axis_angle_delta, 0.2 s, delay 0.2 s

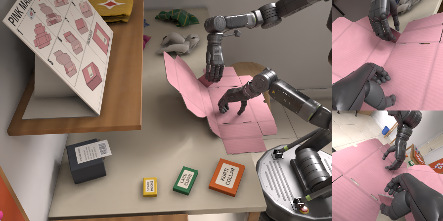R 508 -124 863, 14 1 -99, -5 100 0, 31, tips 15 24 124, 21 70 125, 4 70 125, -13 71 122, -28 73 110. L 460 51 817, 0 0 -100, -82 57 0, 40, tips 15 -20 124, 21 -73 125, 4 -76 125, -13 -77 121, -28 -80 109. Base. Camera 784 1086 1750, -4 -75 -66, -100 7 -2

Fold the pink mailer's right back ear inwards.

right position: 0.0 0.0 -0.1; gripper: 2.4; thumb: 0.0 0.4 0.0; index: 0.0 -0.3 0.0; middle: 0.0 -0.4 0.0; ring: 0.0 -0.6 0.0; little: 0.0 -0.4 0.0
left position: -0.3 0.1 -1.0; rotation: 0.92 0.22 0.34 0.3; gripper: 4.4; thumb: 0.0 0.3 0.1; index: 0.0 -0.2 0.0; middle: 0.0 0.0 0.1; ring: 0.0 0.0 0.0; little: 0.0 0.0 0.0
base: 0.0 0.0 0.0
